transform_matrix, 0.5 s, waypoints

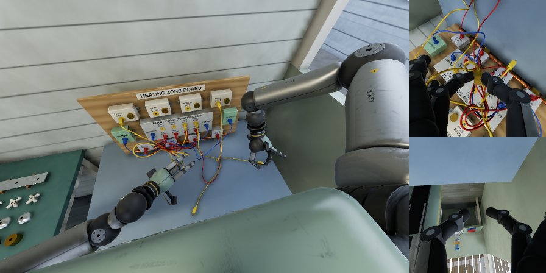R 328 -346 187, -57 -14 -81, 13 -99 8, 25, tips 0 -22 145, 23 102 129, 0 21 146, -23 103 129. L 394 41 221, 65 -53 -55, 3 74 -67, 6, tips 0 13 143, 23 -79 145, 0 -11 146, -23 -74 147. Base. Camera 127 -17 776, 58 -15 -80, -24 -97 0
right matrix: 0.812 0.127 -0.570 0.328 0.058 -0.989 -0.137 -0.346 -0.581 0.078 -0.810 0.187; gripper: 0.025; thumb: 0.000 -0.022 0.145; index: 0.023 0.102 0.129; middle: 0.000 0.021 0.146; ring: -0.023 0.103 0.129
left matrix: -0.762 0.030 0.647 0.394 -0.418 0.740 -0.527 0.041 -0.494 -0.672 -0.551 0.221; gripper: 0.006; thumb: 0.000 0.013 0.143; index: 0.023 -0.079 0.145; middle: 0.000 -0.011 0.146; ring: -0.023 -0.074 0.147
base: 0.000 0.000 0.000

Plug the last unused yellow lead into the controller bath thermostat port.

right matrix: 0.812 0.127 -0.569 0.328 0.059 -0.989 -0.136 -0.346 -0.580 0.077 -0.811 0.187; thumb: 0.000 -0.022 0.144
left matrix: -0.794 0.075 0.603 0.399 -0.363 0.737 -0.570 0.044 -0.487 -0.672 -0.558 0.232; gripper: 0.000; thumb: 0.000 -0.022 0.120; middle: 0.000 0.039 0.100; ring: -0.023 -0.078 0.145
